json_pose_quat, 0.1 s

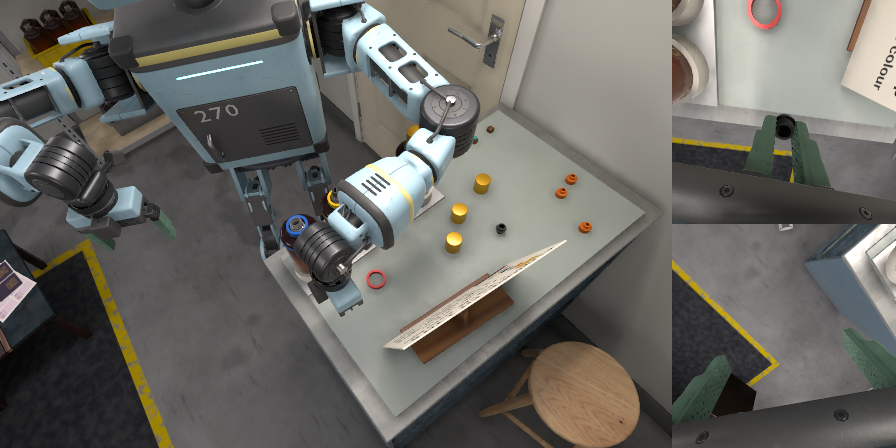R 379 -197 287, 0 0 -100, 0 100 0, 110. L 514 151 147, 1 0 -100, 92 39 1, 17. Base. Camera 811 207 910, -53 -5 -85, 13 98 -14
{"right": {"position": [0.379, -0.197, 0.287], "rotation": [0.001, -0.001, -1.000, -0.001], "gripper": 0.110}, "left": {"position": [0.514, 0.151, 0.147], "rotation": [0.002, 0.553, 0.833, 0.002], "gripper": 0.017}, "base": [0.000, 0.000, 0.000]}

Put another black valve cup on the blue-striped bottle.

{"left": {"position": [0.482, 0.137, 0.185], "rotation": [0.001, 0.504, 0.863, 0.000], "gripper": 0.000}}
